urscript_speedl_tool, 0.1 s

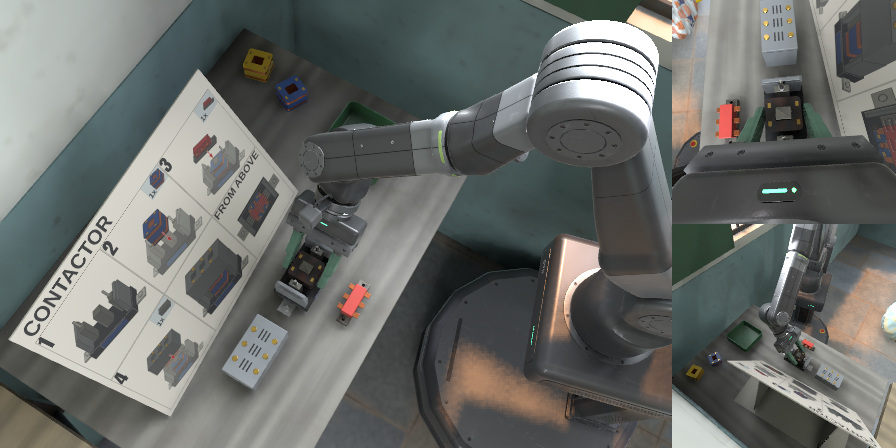R -12 944 289, -32 77 -55, -86 0 51, 55. Camera 982, 3 93 36, 100 -4 0

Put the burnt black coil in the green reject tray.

speedl(in_tool([0.000, 0.000, 0.000, 0.00, 0.00, 0.00]), a=5)
rq_move(128)
